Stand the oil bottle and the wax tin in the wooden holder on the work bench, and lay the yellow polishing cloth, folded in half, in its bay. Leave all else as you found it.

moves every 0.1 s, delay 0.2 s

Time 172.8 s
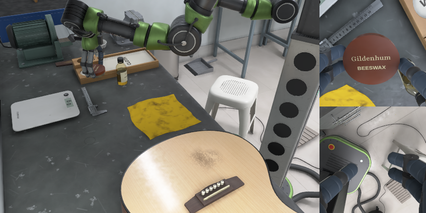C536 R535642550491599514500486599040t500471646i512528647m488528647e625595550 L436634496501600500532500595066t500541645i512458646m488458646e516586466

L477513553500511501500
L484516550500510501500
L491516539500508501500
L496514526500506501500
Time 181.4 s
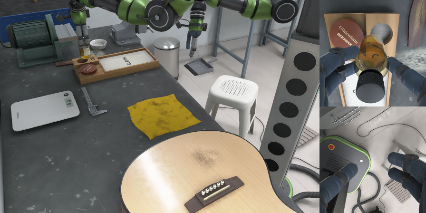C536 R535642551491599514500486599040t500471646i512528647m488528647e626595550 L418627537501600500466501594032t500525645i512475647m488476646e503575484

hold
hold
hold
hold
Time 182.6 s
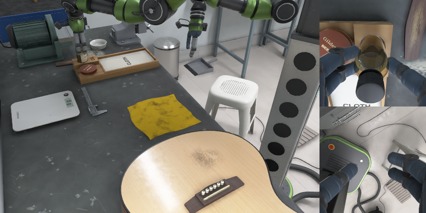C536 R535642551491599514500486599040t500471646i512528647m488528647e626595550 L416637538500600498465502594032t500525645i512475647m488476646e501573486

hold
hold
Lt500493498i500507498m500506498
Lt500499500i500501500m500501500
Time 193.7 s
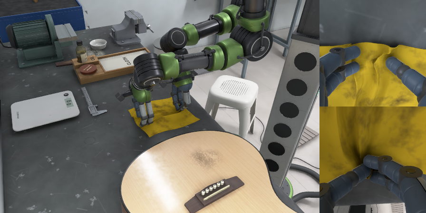C536 R519657466499600501454499589000t500489641i512497644m488502642e583585527 L485656447501600499455501589033t500526645i512476647m488475646e572594466

Lt500496500i500505500m500504500
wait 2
Lt500501500i500501500m500504500
Lt500501500m500504501
L501503500
Lm500504500
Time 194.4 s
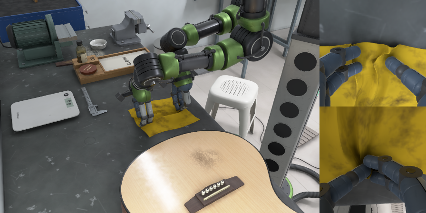C536 R519657466499600501454499589000t500489641i512497644m488502642e583585527 L485656447501600499455501589031t500526645i512476647m488480646e572594466

Lm500506500
hold
Lm500506500
Lt500495499i500504499m500505498
Lt500487496i500510497m500511496
L501502501t500479493i500516495m500517493
Rt500512495 L501502500t500480492i500516494m500516493
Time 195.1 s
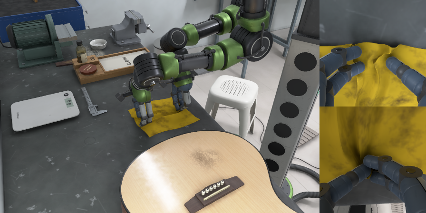C536 R519657466499600501454499589000t500489641i512497644m488502642e583585527 L485656447501600499455501589024t500524645i512479646m488485646e571594466

Lt500486494i500512496m500512495
Lt500492498i500508498m500508498
hold
Rm500495498 Lt500495499i500504500m500507498
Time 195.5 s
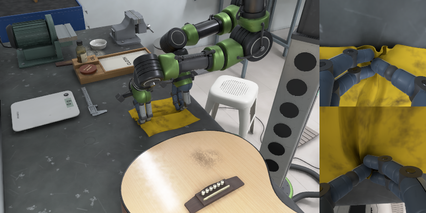C536 R519657466499600501454499589000t500489642i512497644m488503642e583585527 L486657447501600499455501589000t500506638i512495641m488498641e572594466

Lt500493498i500505499m500509497
Li500506499
Lt500492497i500506498
Li500506498m500510496
Lt500491497i500506498
R501503500 L500499500m500511496
R501499499 L501496500t500491496i500506498
R501495499 L501491500t500490495i500508497m500512495
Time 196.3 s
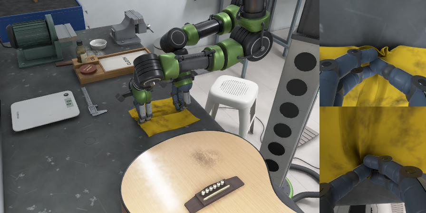C536 R519657466499600501454499589000t500489642i512497644m488502642e583585527 L486657447501600499455501589000t500504641i512497643m488499644e572594466

R500490499 L502487501
R500486500 L502485501t500489495m500512494
R501486501t500511495m500494498 L503486501i500508496
R502489501 L502489501m500512494
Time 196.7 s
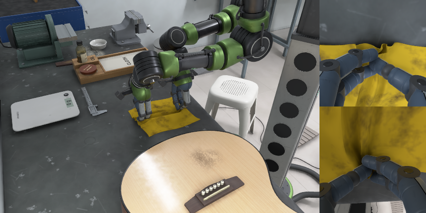C536 R519654465499600501454498589000t500490641i512495644m488503642e583585527 L486653447501600499455501589000t500504641i512498643m488501644e572594466

Lt500504504i500498503m500500502
Lm500497502
Rt500512495 Lt500502504m500496502
Lt500498501m500497500
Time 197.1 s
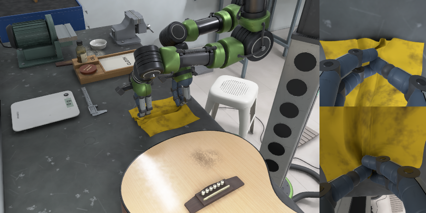C536 R519652465499600501454498589000t500490641i512495644m488502643e583585527 L486651448501600499455501589000t500507644i512496645m488499646e572594466

Lt500501500i500499500
Rm500493497 L502500501t500511501i500489501m500489501
L502501501500499501500t500526501i500474501m500474501
L502502501t500531500i500467500m500467500
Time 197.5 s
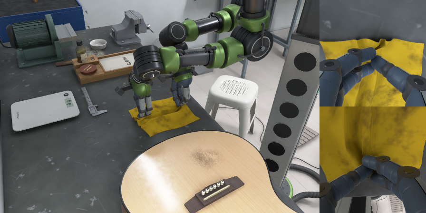C536 R519652465499600501454498589000t500491642i512495644m488503643e583585527 L486651448501600499455501589000t500508645i512494646m488495647e572594466

L502503500t500524499m500473499
L501503500
L501503500
L501502500t500502500
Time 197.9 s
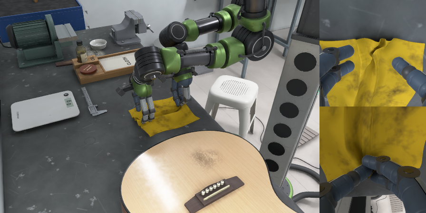C536 R519652465499600501454498589000t500491642i512495644m488503643e583585527 L486652448501600499455501589058t500538645i512463647m488464647e573594467

L501502501
L502502501
L502503501
L502503500
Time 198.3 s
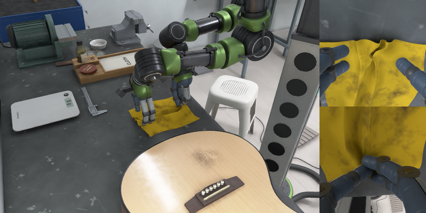C536 R519652465499600501454498589000t500491642i512495644m488503643e583585527 L486653448501600499455501589062t500540645i512461646m488461647e573594467

L502503500
L501502500
L501502501
L501502501
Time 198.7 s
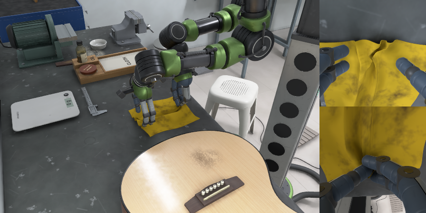C536 R519652465499600501454498589000t500491642i512495644m488503643e583585527 L486654448501600499455501589062t500540645i512461646m488461647e573594467

L502503501
L502504500
L502505500
L501505500
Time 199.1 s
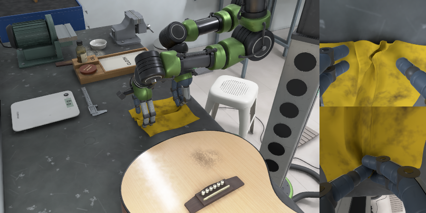C536 R519652465499600501454498589000t500491642i512495644m488503643e583585527 L486655448501600499455501589062t500540645i512461646m488461647e573594467

L501505500
hold
hold
hold
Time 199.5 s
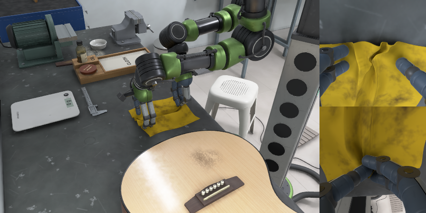C536 R519652465499600501454498589000t500491642i512495644m488503643e583585527 L486656448500600499454501589062t500540645i512461646m488461646e573594467

Lt500494500i500506500m500506500
Lt500488500i500512500m500512500
hold
Lt500501500i500512500m500512500
Li500512500m500512500
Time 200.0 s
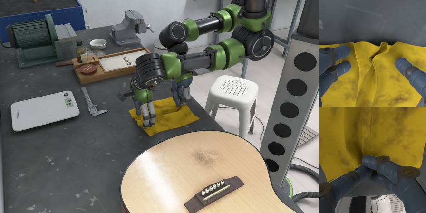C536 R519652465499600501454498589000t500491642i512495644m488503643e583585527 L486656448500600499454501589051t500535646i512467647m488467647e573594467

Li500512500m500512500
L501502502t500499500i500506500m500504500
Lt500488498i500506498m500507497
Lt500478496i500512496m500513496
